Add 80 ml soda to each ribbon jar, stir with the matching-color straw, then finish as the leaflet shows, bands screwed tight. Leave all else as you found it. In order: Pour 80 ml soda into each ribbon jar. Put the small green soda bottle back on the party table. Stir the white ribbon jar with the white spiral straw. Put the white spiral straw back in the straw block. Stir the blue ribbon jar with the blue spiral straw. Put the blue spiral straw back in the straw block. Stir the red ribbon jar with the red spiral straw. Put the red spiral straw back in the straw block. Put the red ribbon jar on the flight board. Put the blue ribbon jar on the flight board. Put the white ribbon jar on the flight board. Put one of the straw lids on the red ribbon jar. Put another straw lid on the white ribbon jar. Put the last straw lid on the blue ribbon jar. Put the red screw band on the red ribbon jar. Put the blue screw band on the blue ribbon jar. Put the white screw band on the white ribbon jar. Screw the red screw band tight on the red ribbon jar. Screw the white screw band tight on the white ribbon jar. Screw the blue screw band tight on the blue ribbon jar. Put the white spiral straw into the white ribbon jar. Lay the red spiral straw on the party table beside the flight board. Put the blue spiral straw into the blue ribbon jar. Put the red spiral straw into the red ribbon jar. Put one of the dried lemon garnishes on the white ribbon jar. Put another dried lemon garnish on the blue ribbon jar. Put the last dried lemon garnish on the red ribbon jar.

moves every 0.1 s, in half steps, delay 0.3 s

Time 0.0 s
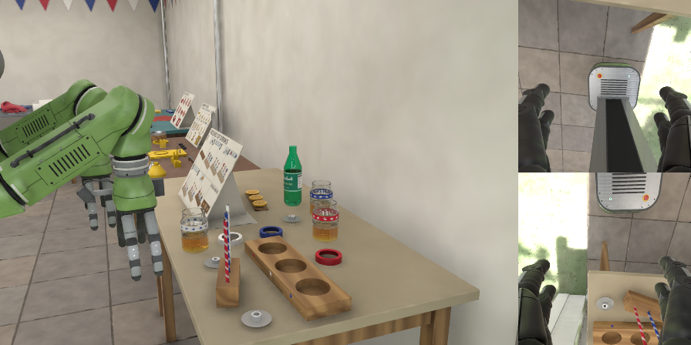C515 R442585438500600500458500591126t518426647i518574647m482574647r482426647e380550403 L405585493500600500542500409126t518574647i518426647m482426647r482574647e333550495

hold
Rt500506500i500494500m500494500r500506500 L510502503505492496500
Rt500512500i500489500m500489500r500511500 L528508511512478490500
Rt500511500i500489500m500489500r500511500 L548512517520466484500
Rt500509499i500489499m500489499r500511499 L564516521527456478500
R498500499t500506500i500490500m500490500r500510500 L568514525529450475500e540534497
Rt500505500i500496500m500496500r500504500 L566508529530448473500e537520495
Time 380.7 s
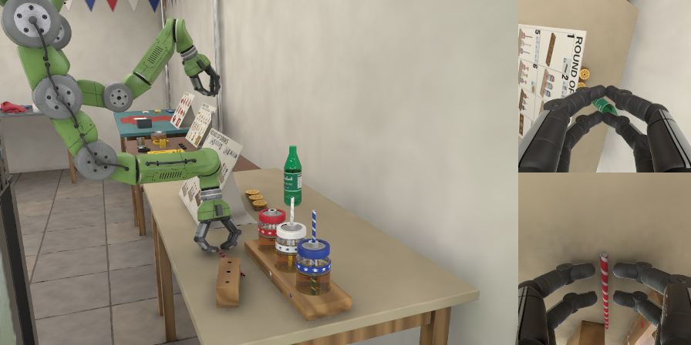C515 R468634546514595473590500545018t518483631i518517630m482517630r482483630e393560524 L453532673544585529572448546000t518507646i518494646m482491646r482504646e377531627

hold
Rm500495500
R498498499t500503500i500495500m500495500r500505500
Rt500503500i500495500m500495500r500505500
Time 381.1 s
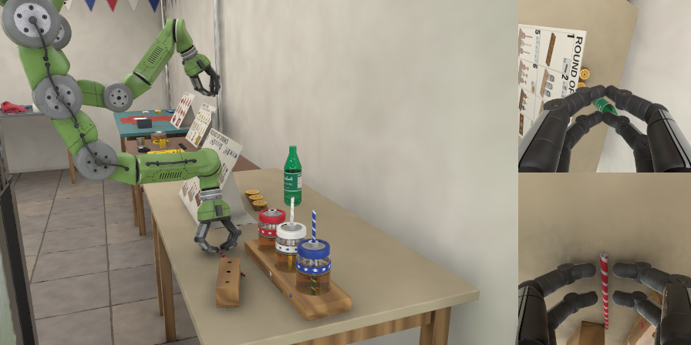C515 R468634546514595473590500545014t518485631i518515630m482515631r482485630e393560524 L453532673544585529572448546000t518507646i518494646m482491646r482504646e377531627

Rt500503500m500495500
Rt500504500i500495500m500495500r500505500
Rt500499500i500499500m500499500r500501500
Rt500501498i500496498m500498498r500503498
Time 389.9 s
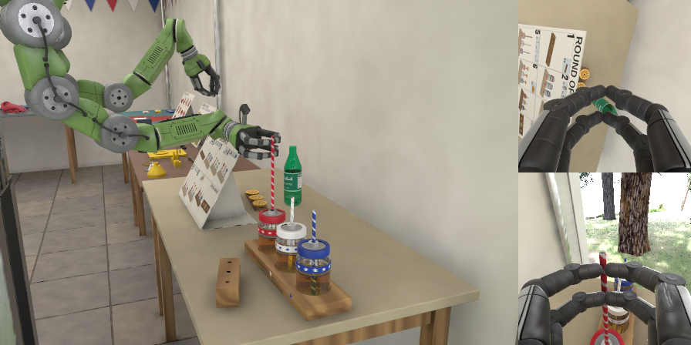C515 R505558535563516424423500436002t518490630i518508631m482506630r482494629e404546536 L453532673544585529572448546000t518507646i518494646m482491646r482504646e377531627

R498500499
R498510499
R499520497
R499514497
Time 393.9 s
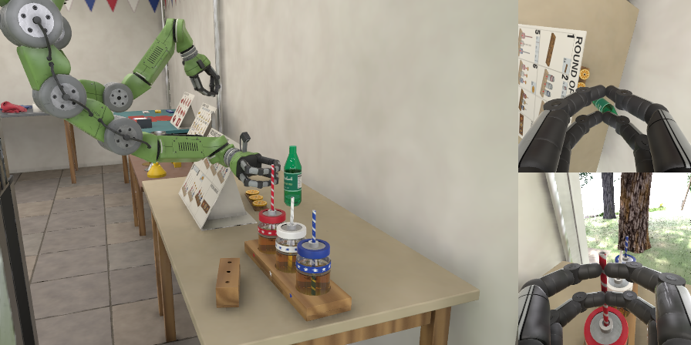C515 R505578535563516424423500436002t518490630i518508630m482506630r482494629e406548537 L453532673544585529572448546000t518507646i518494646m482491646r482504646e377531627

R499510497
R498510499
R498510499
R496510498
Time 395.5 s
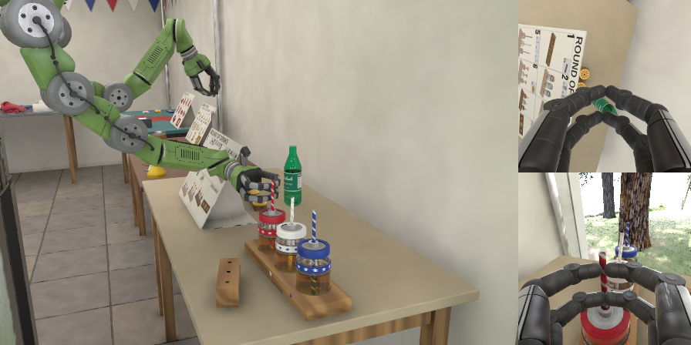C515 R505588535563516424423500436002t518490631i518508630m482506630r482494629e409547540 L453532673544585529572448546000t518507646i518494646m482491646r482504646e377531627

R497508496
hold
R498500499
hold
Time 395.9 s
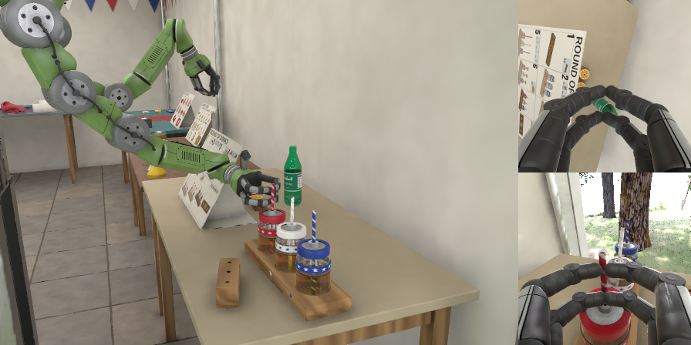C515 R505590535563516424423500436002t518490631i518508630m482506630r482494629e410547541 L453532673544585529572448546000t518507646i518494646m482491646r482504646e377531627

hold
Rt500502499i500497499m500498499r500502499
Rt500501500i500499500m500499500r500501500
Rt500499500i500501500m500501500r500499500
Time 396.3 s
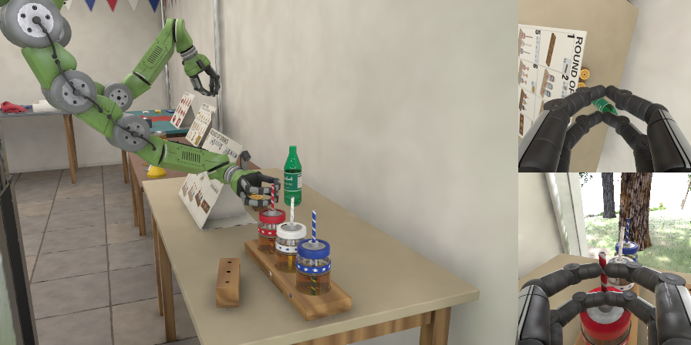C515 R505591536563516424423500436002t518490631i518508630m482506630r482494629e410546541 L453532673544585529572448546000t518507646i518494646m482491646r482504646e377531627

Rt500498500i500502500m500502500r500498500
Rt500497500i500503500m500502500r500498500
Rt500494500i500507500m500508500r500493500
Rt500496500
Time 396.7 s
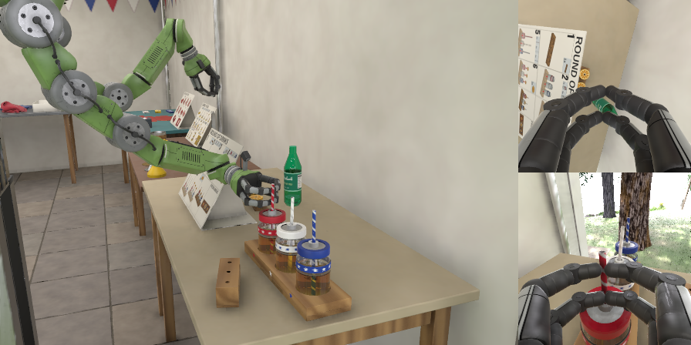C515 R505591536563516424423500436002t518490631i518508630m482507630r482493630e410546541 L453532673544585529572448546000t518507646i518494646m482491646r482504646e377531627

hold
Rr500497501
hold
hold
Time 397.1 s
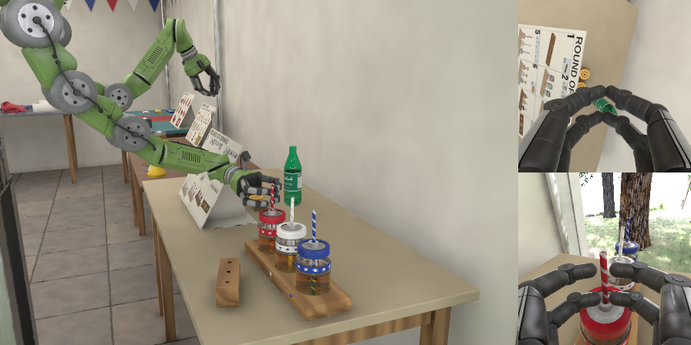C515 R505591535563516424423500436014t518484631i518514630m482514630r482487630e410546541 L453532673544585529572448546000t518507646i518494646m482491646r482504646e377531627

hold
R496496500
R492492502
R489484508
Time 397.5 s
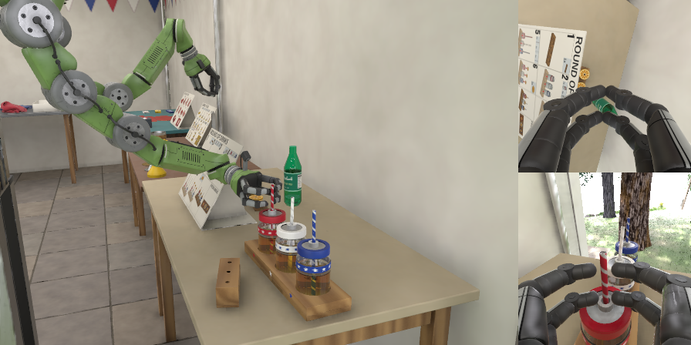C515 R505591536563516424423500436015t518484631i518515630m482515630r482485631e410546541 L453532673544585529572448546000t518507646i518494646m482491646r482504646e377531627

R487470511
R489454508
R494436503
R497430501
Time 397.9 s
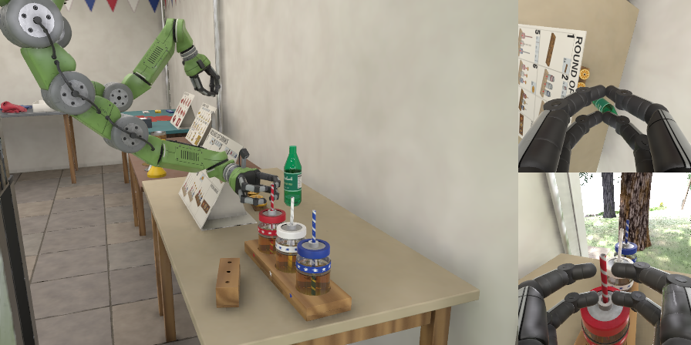C515 R504589537563516424423500436015t518484631i518515630m482515630r482485631e409547541 L453532673544585529572448546000t518507646i518494646m482491646r482504646e377531627

R498436499
R499448497
R499466497
R499482497
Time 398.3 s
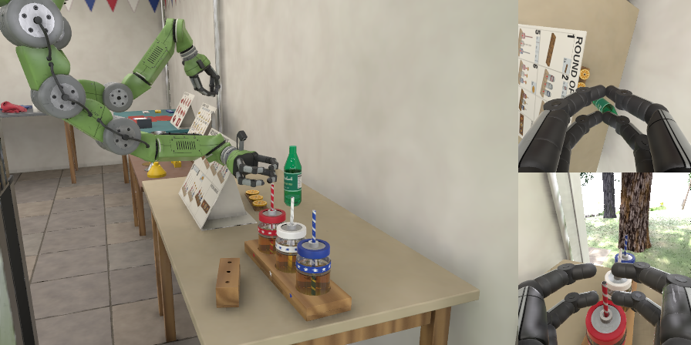C515 R503575538564516425423500436015t518484631i518515630m482515630r482485631e404548538 L453532673544585529572448546000t518507646i518494646m482491646r482504646e377531627

hold
hold
hold
R496498498t500499502i500502502m500502502r500498502
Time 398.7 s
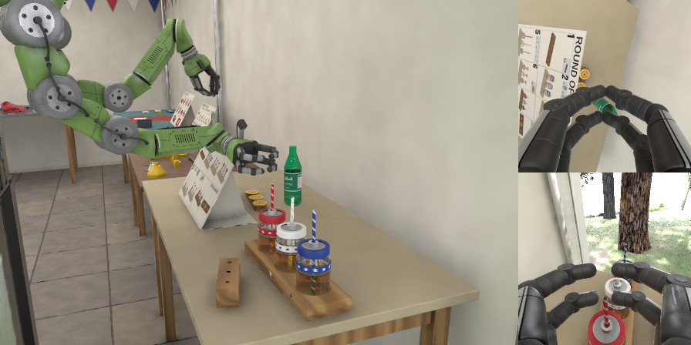C515 R503569538563516424423500436015t518484631i518515630m482515630r482485631e403547537 L453532673544585529572448546000t518507646i518494646m482491646r482504646e377531627

Rt500489510i500513511m500513511r500487510
Rt500469517i500534518m500534518r500466517
Rt500455515i500545515m500545515r500455515
Rt500458506i500542506m500542506r500458506
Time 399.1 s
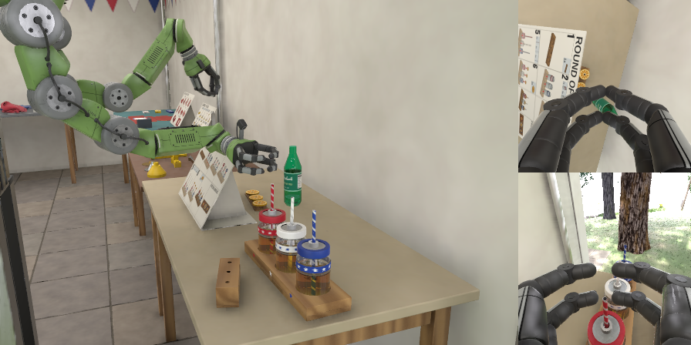C515 R503569538563516424423500436017t518483632i518516631m482516631r482484632e403547537 L453532673544585529572448546000t518507646i518494646m482491646r482504646e377531627

Rt500474500r500475500
Rt500485498i500516498m500516498r500484498
hold
Rt500496499i500504499
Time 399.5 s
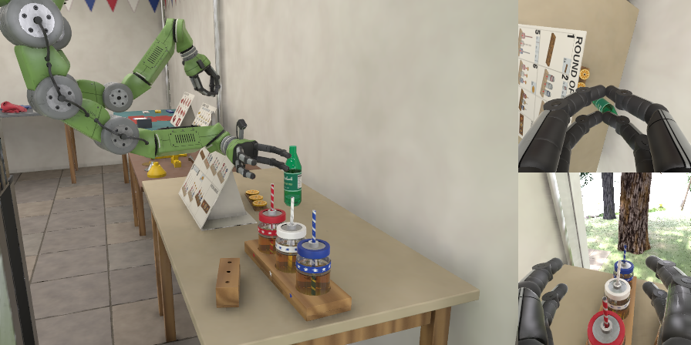C515 R503569538563516424423500436111t519436649i518563649m482563649r482437649e403547537 L453532673544585529572448546000t518507646i518494646m482491646r482504646e377531627

Rt500501500i500500499m500500499r500500499
R489496512505500503500t500510500i500493500m500493500r500507500
R474492532514502508500t500512500i500489500m500488500r500512500
R456486556522504514500t500510499i500488500m500489500r500511500
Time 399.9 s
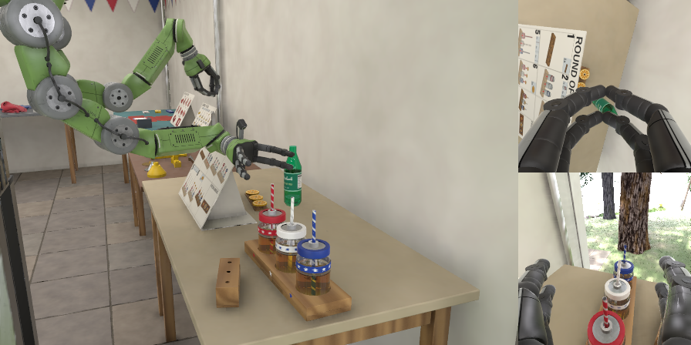C515 R503569538563516424423500436126t519426647i518574647m482574647r482426647e403547537 L453532673544585529572448546000t518507646i518494646m482491646r482504646e377531627

R443480574529506518500t500507499i500489499m500489499r500510499
R436480581532506521500t500505499i500489499m500489499r500510499
R439480581532506521500t500505500i500489500m500489500r500511500
R446482571530508520500t500505500i500488500m500488500r500512500
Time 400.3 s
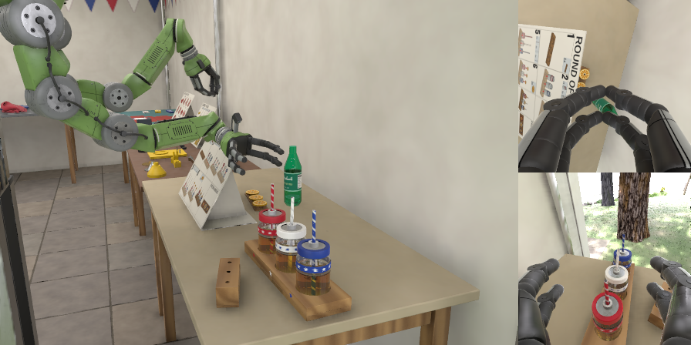C515 R496568547560529426422502437107t519439647i518561647m482562647r482438647e402546540 L453532673544585529572448546000t518507646i518494646m482491646r482504646e377531627

R455486558526506516500t500507500i500487500m500487500r500512500
R467490541518504512500t500508500i500495500r500511500
R478492524511504508500t500509500i500495500m500495500r500505500
R487494511t500509500i500497500m500497500r500504500
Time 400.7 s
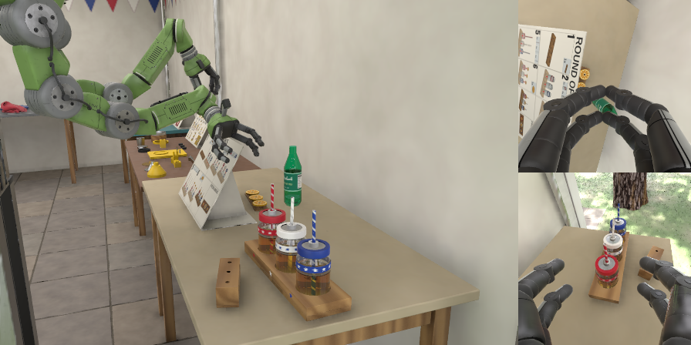C515 R484564564552553433419504441087t519445647i518548647m482548647r482451647e401539547 L453532673544585529572448546000t518507646i518494646m482491646r482504646e377531627

Rt500504500i500499500m500499500r500501500
R499500497502500501500t500499500i500493500m500493500r500508500
Rt500502500i500499500m500499500r500501500
Rt500503500i500496500m500497500r500503500
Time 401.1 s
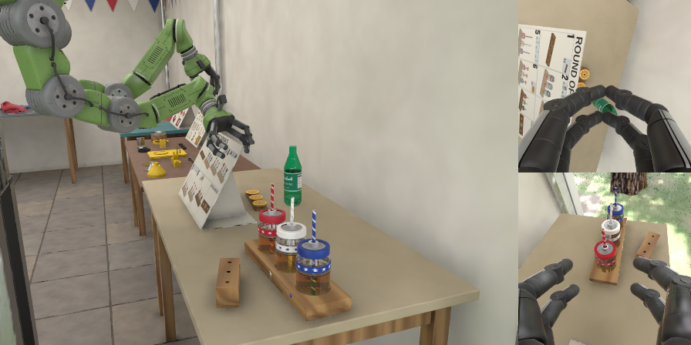C515 R479564570548560436418505443070t519456647i518542646m482541646r482459647e402536550 L453532673544585529572448546000t518507646i518494646m482491646r482504646e377531627

Rt500501500i500501500m500502500r500497500
Rt500503500i500501500m500502500 B503501500
B509504500
B517508500
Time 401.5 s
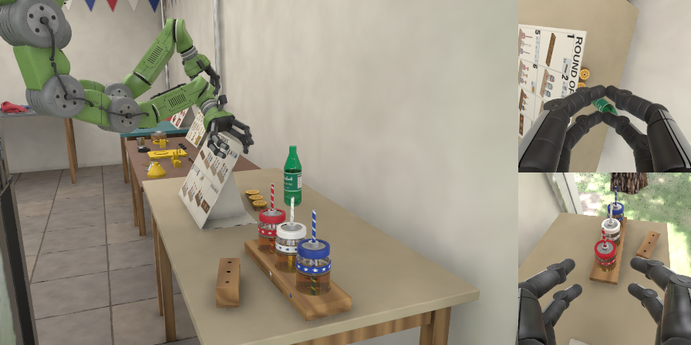C515 R480564570548561436418505443065t519458647i518539647m482538646r482462647e402536550 L453532673544585529572448546000t518507646i518494646m482491646r482504646e377531627

B526512500
R504502505 B533515501
B539517501
B544520501
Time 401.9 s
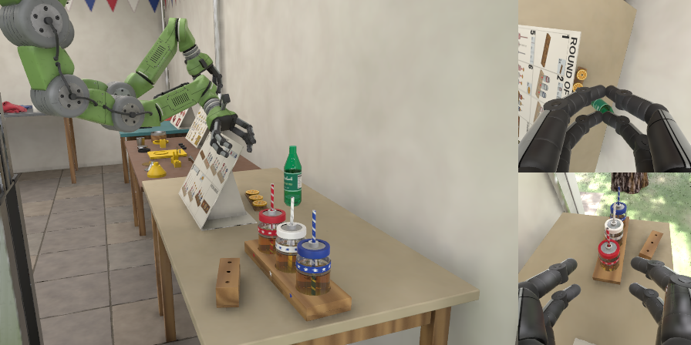C515 R483563572548561437418505443064t519460647i518539646m482539646r482460647e405536552 L457531676544585529571447546000t518507646i518494646m482491646r482504646e380531630

B548522500
B550522500
B551522501
B550522501
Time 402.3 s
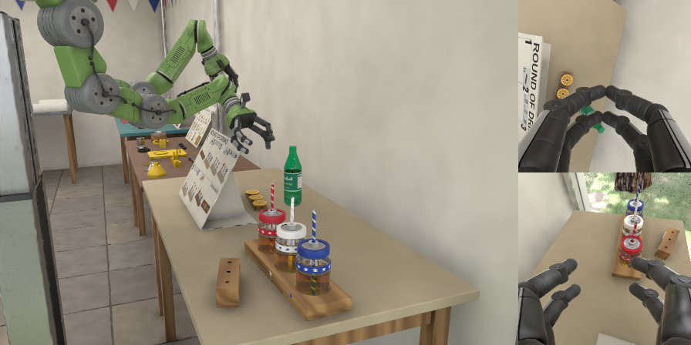C515 R498564587548561436418505443064t519460647i518539646m482540646r482460647e418536565 L472532691543585529572448546000t518507646i518494646m482491646r482504646e394531642

B548522501
B545521501
B541518501
B535515500
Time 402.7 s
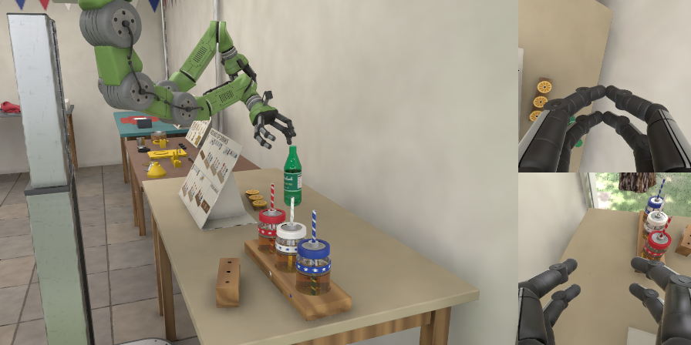C515 R515564604548561436418504443064t519460647i518539646m482540646r482460647e435536581 L489532707543585529571448547000t518507646i518494646m482491646r482504646e411531658

B528512500
B520509500
B512506500
hold
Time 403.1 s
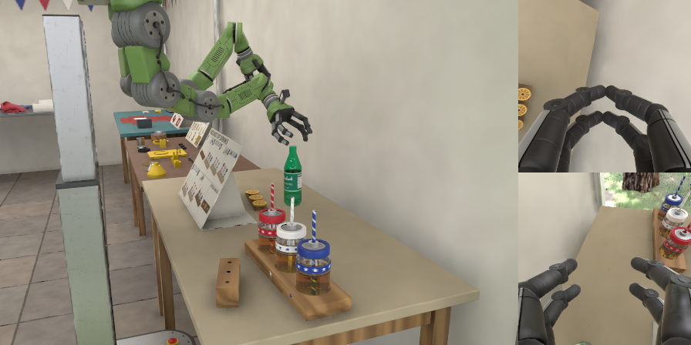C515 R529564617548560436418504443064t519460647i518539646m482540646r482460647e450536595 L502532721543585529571448547000t518507646i518494646m482491646r482504646e425531672

hold
hold
hold
hold
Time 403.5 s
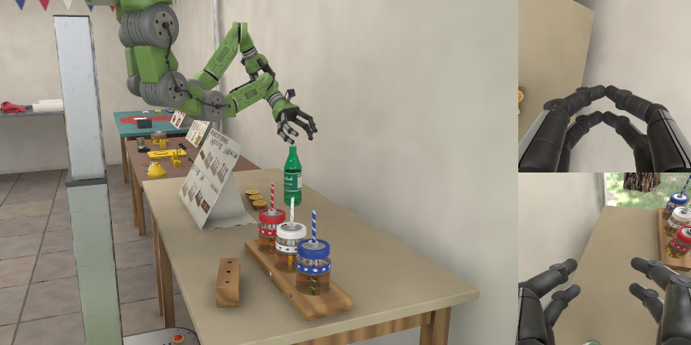C515 R532564620548561436418504443064t519460647i518539646m482540646r482460647e454536599 L505532724543585529571448547000t518507646i518494646m482491646r482504646e429531676

hold
hold
hold
hold
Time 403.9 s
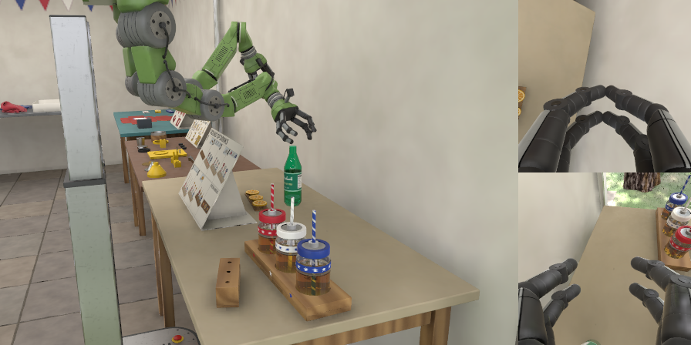C515 R532564620548561437418505443064t519460647i518539646m482540646r482460647e454536600 L505532723543585529571448547000t518507646i518494646m482491646r482504646e429531676

R472496501502494505500
R445496509505486512500
R423498518507482517500
R411500527510478519500
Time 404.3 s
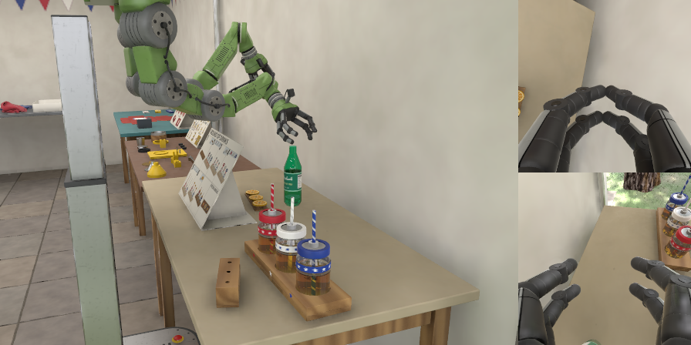C515 R532564620548561437418504442064t519460647i518539646m482540646r482460647e454536599 L505532723543585529571448547000t518507646i518494646m482491646r482504646e429531676

R415510541516480520500
R426522553524486519500
R441536568532490517500
R452544577537494515500
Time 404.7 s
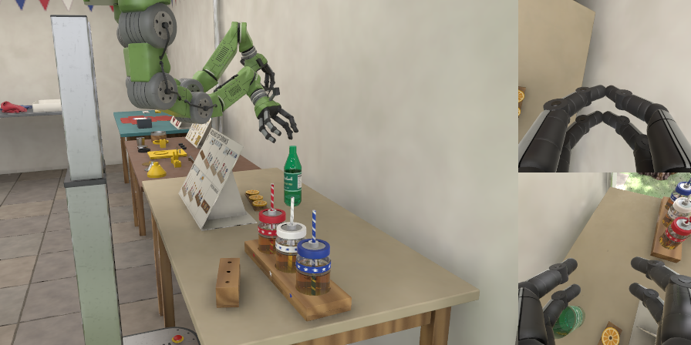C515 R515564626549571449428499430064t519460647i518540646m482540646r482460647e446537595 L505532723543585529571448547000t518507646i518494646m482491646r482504646e429531677

R456548578540494515500
R456550578542496515500
R458552575539500516500
R461556572535504519500
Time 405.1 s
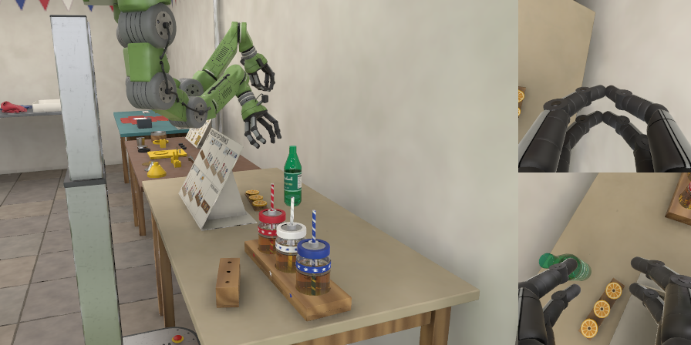C515 R503573642543586471433508426064t519460647i518540646m482540646r482460647e442540594 L505532723543585529571448547000t518507646i518494646m482491646r482504646e430531677

R468564569529512522500
R474572566524520524500
R481580560517526527500
R487582554511530531500
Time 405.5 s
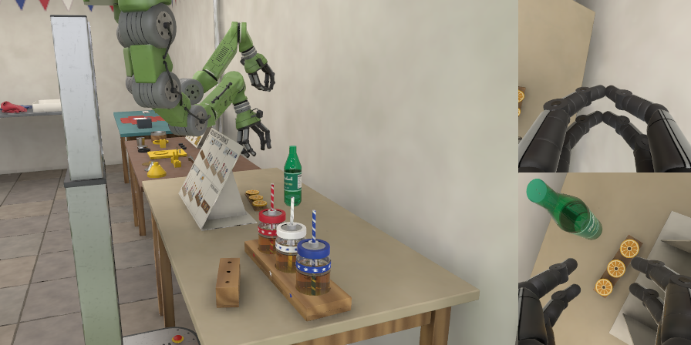C515 R494585659531595493430518431064t519460647i518540646m482540646r482460647e441547596 L505532723543585529571448547000t518507646i518494646m482491646r482504646e430531676

R490572544507528529500
R491558534507524522500
R493538521506518514500
R494522511506512510500
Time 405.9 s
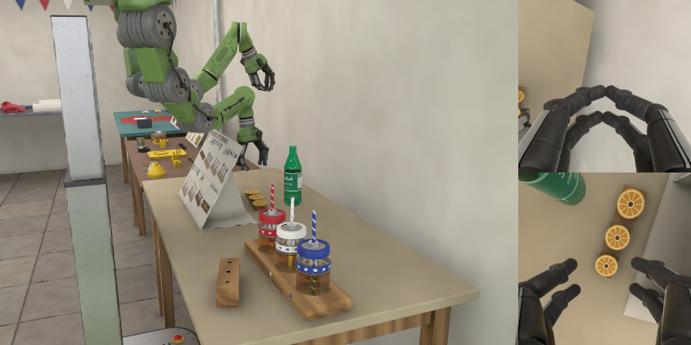C515 R490603672510599497415508448064t519460647i518540646m482540646r482460647e446546604 L505532724543585529571448547000t518507646i518494646m482491646r482504646e430531676

R498508504
hold
R499498497
hold
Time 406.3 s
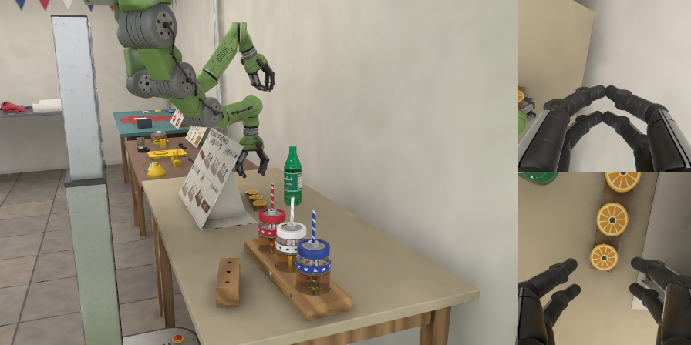C515 R488611677500600499409500458064t519460647i518540646m482540646r482460647e451542610 L505532723543585529571448547000t518507646i518494646m482491646r482504646e429531676

R500500500
R501500503 B499499500
R503498504 B497497500
R503498504 B496496500
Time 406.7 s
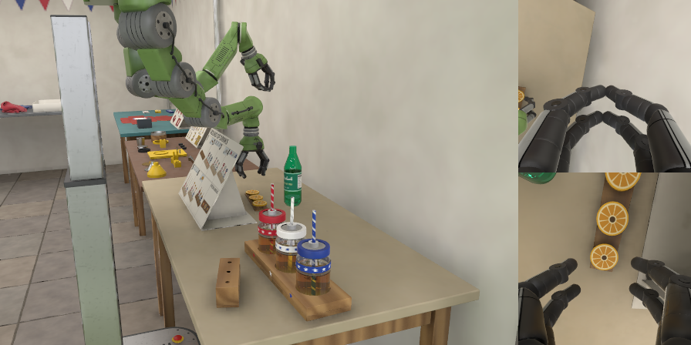C515 R489611677500600500409500458064t519460647i518540646m482540646r482460647e451542609 L505532723543585529571448547000t518507646i518494646m482491646r482504646e429531676

R502496501500500500500 B497497500
hold
hold
hold
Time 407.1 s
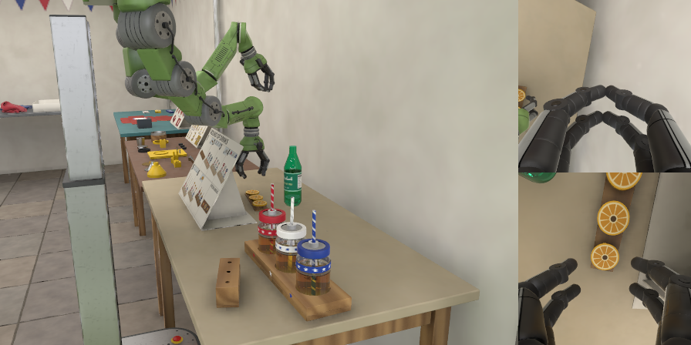C515 R489611677500600500409500458064t519460647i518540646m482540646r482460647e451541609 L504532722543585529571448547000t518507646i518494646m482491646r482504646e429531675

hold
hold
hold
hold
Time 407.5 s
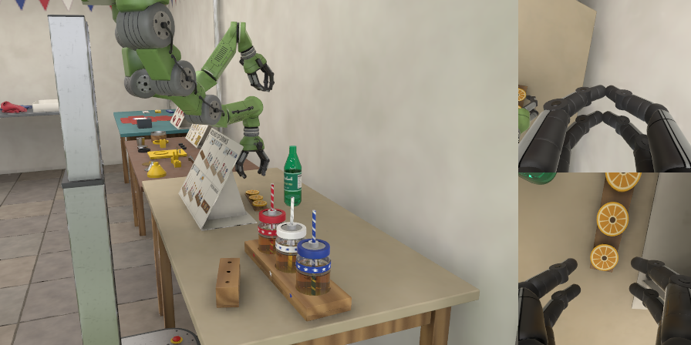C515 R489611677500600500409500458064t519460647i518540646m482540646r482460647e451540610 L504532722543585529571448547000t518507646i518494646m482491646r482504646e429531675

R498512495
R499530497
R499542497
R499546497
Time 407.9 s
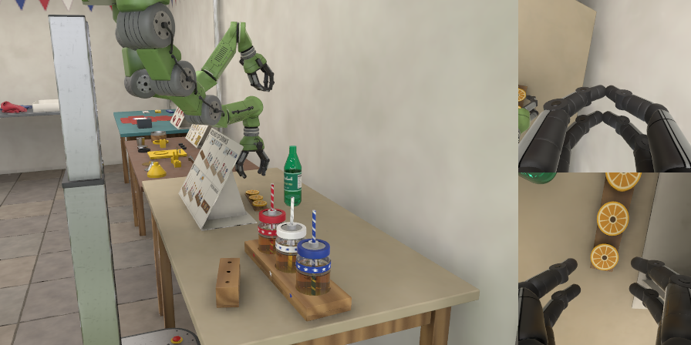C515 R489611677500600500409500458064t519460647i518540646m482540646r482460647e451541610 L504532722543585529571448547000t518507646i518494646m482491646r482504646e429531675

R497538496
R499524497
hold
R498502495
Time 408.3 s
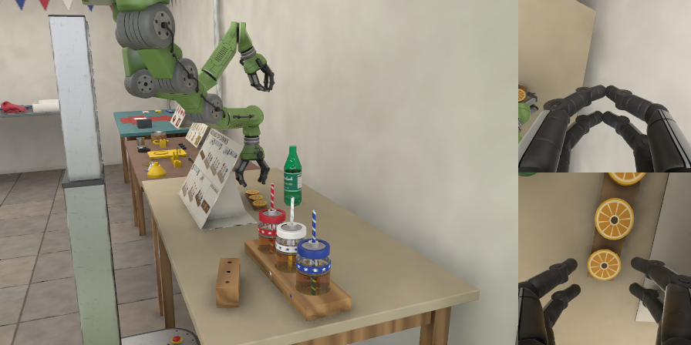C515 R489620677500600499409499458064t519460647i518540646m482540646r482460647e452540611 L504532722543585529571448547000t518507646i518494646m482491646r482504646e429531675

hold
hold
R499510497t500503500i500497500m500497500r500503500
R499524497t500505500i500495500m500495500r500505500
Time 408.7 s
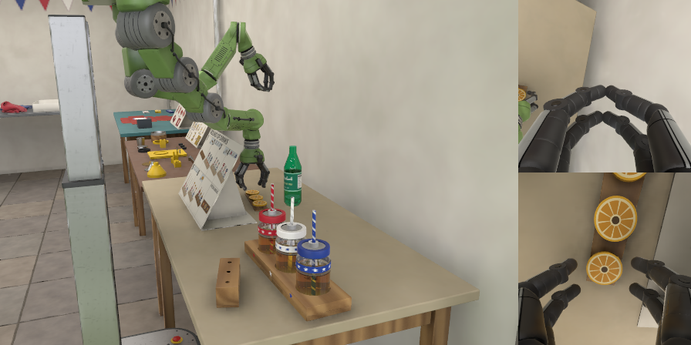C515 R489623677500600500409500458064t519460647i518540646m482540646r482460647e452539612 L504532722543585529571448547000t518507646i518494646m482491646r482504646e429531675

R499528497t500505500
R497524496t500505500i500495500m500495500r500505500
R497512496t500505500i500495500m500495500r500505500
R499502497t500505500i500495500m500495500r500505500
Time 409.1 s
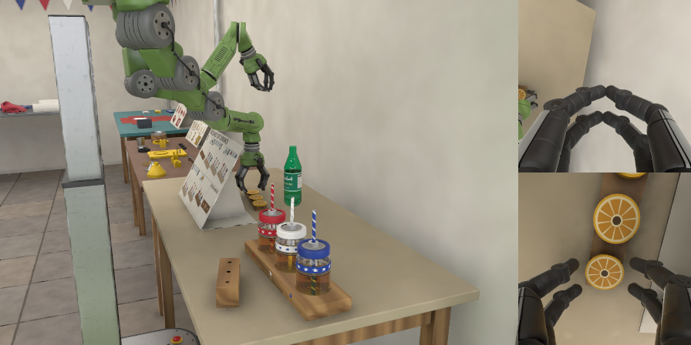C515 R489626677500600500409500458057t519463647i518537647m482537646r482463647e453538613 L504532722543585529571448547000t518507646i518494646m482491646r482504646e429531675

Rt500505500i500495500m500495500r500505500
Rt500505500i500495500m500495500r500505500
Rt500505500i500495500m500495500r500505500
Rt500505500i500495500m500495500r500505500
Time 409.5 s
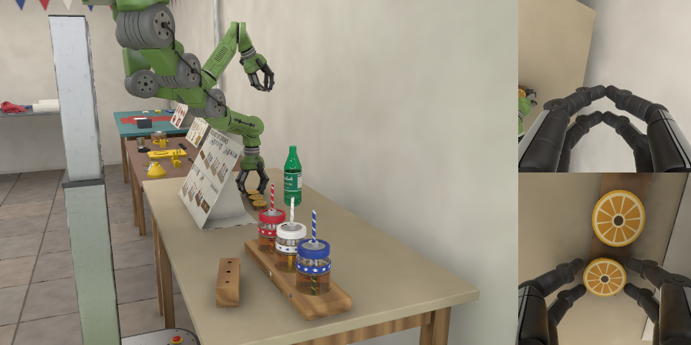C515 R489629677500600500409500458046t519469647i518531647m482531647r482468647e454536615 L504532722543585529571448547000t518507646i518494646m482491646r482504646e429531675

R497498496t500501500i500495500m500500501r500505500
Rt500503499i500496499m500496499r500505499
R497494496t500508497i500488496m500487496r500512496
R498470495499498502500t500514495i500481493m500479493r500519493
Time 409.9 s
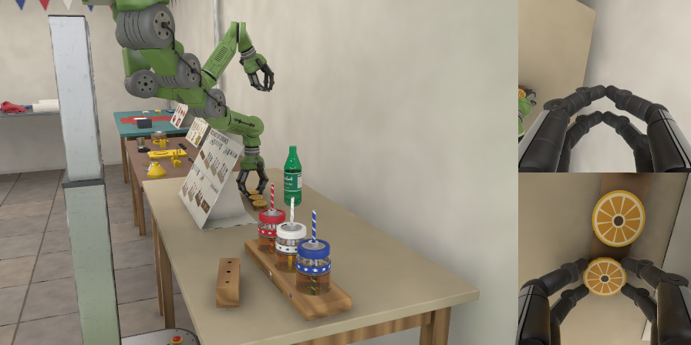C515 R489629677500600500409500458037t519474647i518527647m482528647r482472647e454536615 L504532722543585529571448547000t518507646i518494646m482491646r482504646e429531675

R497442494494496503500t500514495i500480493m500479493r500520493
R492414489480492512500
R486398484467488519500i500481494
R489396478464486521500t499513496
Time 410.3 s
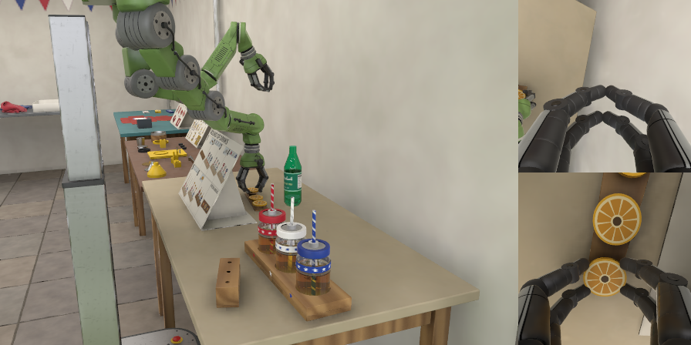C515 R489625677499600499410499457034t519475646i518525646m482527646r482474646e453537613 L504532722543585529571448547000t518507646i518494646m482491646r482504646e429531675

R493406467465488522500
R505424448473494517500
R513446430480498512500
R521474409490504506500
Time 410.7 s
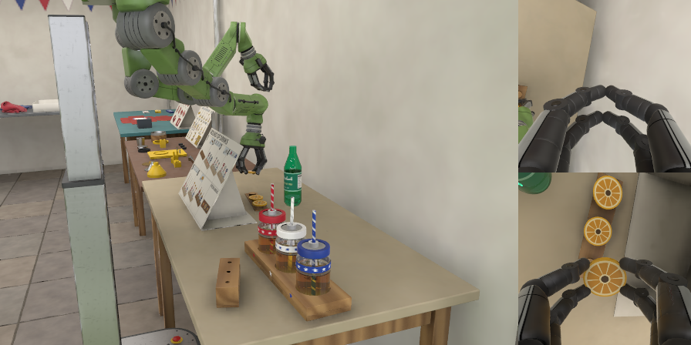C515 R487605673487597477415478452034t519476646i518525646m482526646r482474646e457527620 L504532722543585529571448547000t518507646i518494646m482491646r482504646e429531675

R531490396496508503500
R537502388500510500500
R542506388501510498500
R541508390501510498500
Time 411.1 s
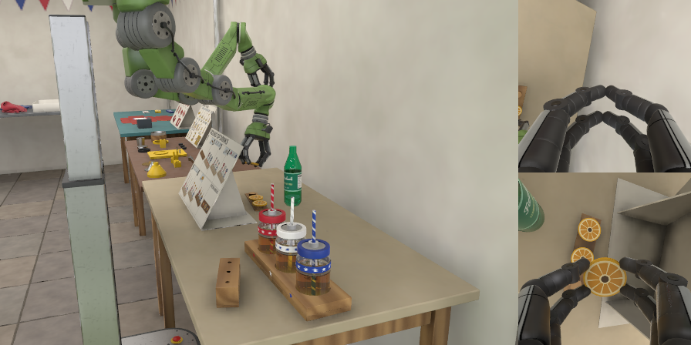C515 R491596657481593468417467455034t519476646i518525646m482526646r482474646e460526616 L504532722543585529571448547000t518507646i518494646m482491646r482504646e429531675

R540506392501512498500
R541506390502512496500
R541508390502510496500
R542508388502510496500
